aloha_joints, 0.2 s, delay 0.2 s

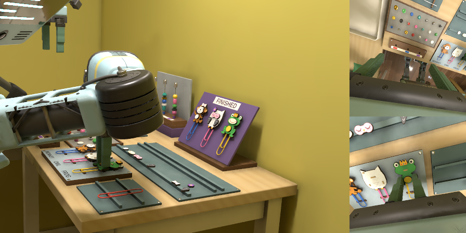R joints 148 51 -94 129 -73 91 -97, 409 -200 25, 1 0 -100, -10 -99 0, 22. L joints 168 38 -84 96 128 -115 68, 426 193 264, 0 0 -100, 0 -100 0, 110. Torso joints 235. Base. Camera -38 -1115 346, 57 80 -20, 82 -57 5
[2.932, 0.669, -1.465, 1.675, 2.237, -2.010, 1.194, 1.00, 2.575, 0.898, -1.645, 2.250, -1.279, 1.587, -1.692, 0.20, 0.235, 0.000, 0.000, 0.000]

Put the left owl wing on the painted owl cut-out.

[2.932, 0.668, -1.465, 1.675, 2.237, -2.010, 1.194, 1.00, 2.580, 0.956, -1.628, 2.206, -1.271, 1.633, -1.785, 0.20, 0.235, 0.000, 0.000, 0.000]
